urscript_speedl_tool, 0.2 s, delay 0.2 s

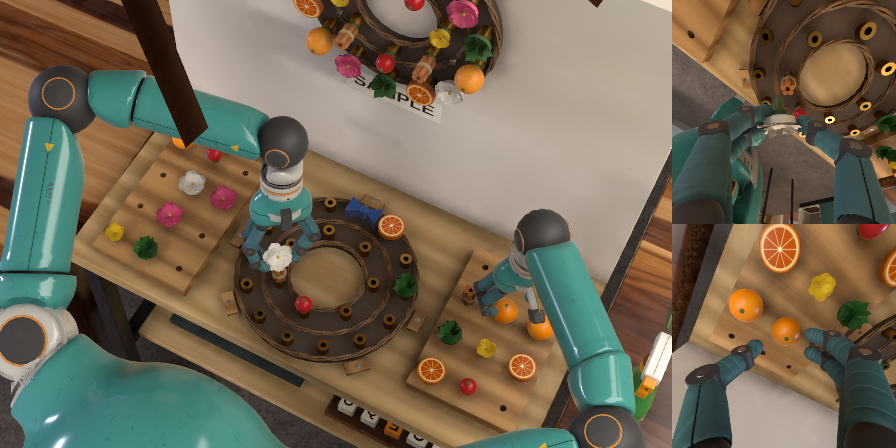R 293 1521 780, -2 99 10, -98 0 -20, 46, tips 0 -32 145, 12 31 147, -12 30 146. L -59 1481 830, -3 98 -21, 97 8 22, 28, tips 0 22 145, 12 -20 147, -12 -26 147. Base. Camera 2428, 1 86 51, 100 -2 0

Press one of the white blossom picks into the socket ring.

speedl(in_tool([0.000, 0.000, 0.000, 0.00, 0.00, 0.00]), a=5) # right
rq_move(164) # right
set_thumb([0.000, 0.000, 0.000]) # right
set_index([0.000, 0.000, 0.000]) # right
set_middle([0.000, 0.000, 0.000]) # right
speedl(in_tool([-0.079, 0.089, 0.023, 0.00, -0.66, 0.25]), a=5) # left
rq_move(230) # left
set_thumb([0.000, 0.000, 0.000]) # left
set_index([0.000, 0.000, 0.000]) # left
set_middle([0.000, 0.000, 0.000]) # left
set_base([0.000, 0.000, 0.00])
